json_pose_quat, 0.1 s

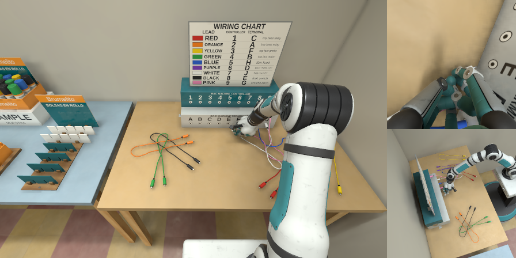R 685 -59 851, 29 21 -93, 80 -59 12, 14, tips 0 24 106, 13 -4 147, 8 10 147, 4 -7 127, 23 9 81. Base. Head 0 45. Camera 23 186 1557, 71 0 -71, 0 -100 0
{"arm": {"position": [0.685, -0.059, 0.851], "rotation": [0.027, -0.873, -0.453, -0.180], "gripper": 0.014, "thumb": [0.000, 0.024, 0.106], "index": [0.013, -0.004, 0.147], "middle": [0.008, 0.010, 0.147], "ring": [0.004, -0.007, 0.127], "little": [0.023, 0.009, 0.081]}, "base": [0.000, 0.000, 0.000], "head": [0.001, 0.785]}

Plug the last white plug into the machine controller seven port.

{"arm": {"position": [0.686, -0.058, 0.848], "rotation": [0.028, -0.873, -0.453, -0.178], "gripper": 0.023, "thumb": [0.000, 0.028, 0.100], "index": [0.012, -0.002, 0.147], "middle": [0.009, 0.009, 0.147], "ring": [0.010, -0.014, 0.116], "little": [0.020, 0.007, 0.093]}}
